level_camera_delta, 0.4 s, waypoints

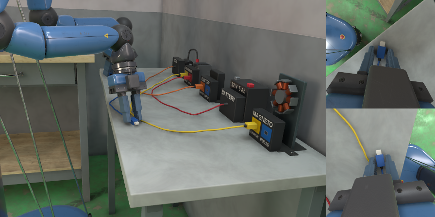R -72 306 802, 19 93 -30, -84 0 -55, 24. L -230 306 1362, -31 93 20, 55 0 84, 30. Base. Camera 1162, 1 33 95, 100 -4 0

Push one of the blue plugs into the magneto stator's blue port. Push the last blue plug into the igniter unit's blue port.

R499501499500500500476 L501500499499500500470 B501500500
